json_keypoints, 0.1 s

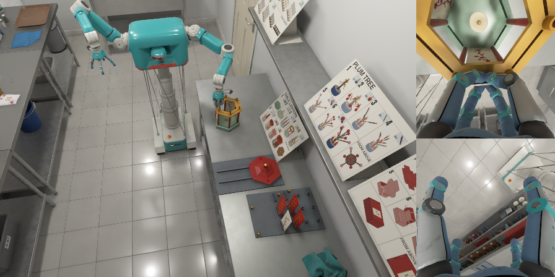R 293 -385 1284, 0 0 -100, 0 100 0, 126, tips 0 -73 123, 72 0 123, 0 72 123, -72 0 123. L 578 348 1060, 11 -2 -99, 73 68 7, 1, tips 0 7 122, 8 0 122, 0 -7 122, -7 0 122. Base. Camera 1847 40 2451, -58 11 -81, 18 98 0
{"right": {"points": [293.2, -385.4, 1403.7, 293.1, -458.4, 1283.7, 293.0, -312.3, 1283.7], "thumb": [0.0, -72.6, 123.2], "index": [72.4, 0.0, 123.3], "middle": [0.0, 72.4, 123.3], "ring": [-72.4, 0.0, 123.3]}, "left": {"points": [564.4, 350.9, 1178.9, 585.7, 355.4, 1060.4, 570.3, 341.1, 1059.0], "thumb": [0.0, 7.3, 122.0], "index": [7.7, 0.0, 122.0], "middle": [0.0, -7.2, 122.4], "ring": [-7.1, 0.0, 122.4]}, "base": [0.0, 0.0, 0.000]}

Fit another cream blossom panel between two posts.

{"left": {"points": [563.7, 351.0, 1173.5, 584.7, 355.1, 1055.0, 570.1, 341.5, 1053.6], "thumb": [1.0, -11.7, 108.9], "index": [-22.3, 0.0, 95.1], "middle": [2.0, 23.8, 93.4], "ring": [21.9, 0.0, 98.4]}}
